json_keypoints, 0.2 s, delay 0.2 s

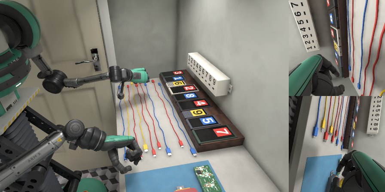R 465 -205 923, 50 -52 -69, 65 76 -10, 5, tips 18 32 107, 18 62 108, 6 43 74, -10 40 66, -21 39 60. L 506 348 941, 10 84 -54, -99 11 -1, 12, tips 15 -28 125, 15 -65 125, 6 -44 74, -10 -40 66, -22 -39 60. Base. Camera 508 -588 1418, 0 85 -52, 100 -4 -6
{"right": {"points": [404.0, -142.9, 1005.9, 456.3, -214.9, 924.3, 472.8, -195.6, 921.9], "thumb": [17.7, 32.0, 106.6], "index": [18.2, 61.6, 108.2], "middle": [6.1, 43.4, 74.1], "ring": [-10.1, 40.1, 65.9], "little": [-21.4, 39.2, 59.7]}, "left": {"points": [493.9, 247.9, 1005.5, 489.9, 349.8, 940.4, 521.4, 346.4, 940.9], "thumb": [14.9, -27.8, 124.7], "index": [15.2, -65.0, 125.4], "middle": [6.2, -43.9, 74.2], "ring": [-9.9, -40.0, 66.5], "little": [-21.7, -39.2, 59.9]}, "base": [0.0, 0.0, 0.000]}

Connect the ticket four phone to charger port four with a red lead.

{"right": {"points": [403.9, -142.2, 1006.0, 456.2, -214.3, 924.5, 472.8, -194.8, 922.0], "thumb": [17.8, 32.2, 106.8], "index": [18.1, 61.7, 108.3], "middle": [6.1, 43.5, 74.0], "ring": [-10.1, 40.1, 65.7], "little": [-21.1, 39.2, 60.1]}, "left": {"points": [494.0, 248.6, 1005.4, 490.2, 350.5, 940.2, 521.4, 347.1, 940.7], "thumb": [15.1, -28.3, 124.0], "index": [14.5, -65.3, 125.4], "middle": [6.0, -43.7, 74.6], "ring": [-9.9, -40.3, 65.8], "little": [-21.0, -39.4, 59.5]}, "base": [73.4, 14.3, 0.096]}
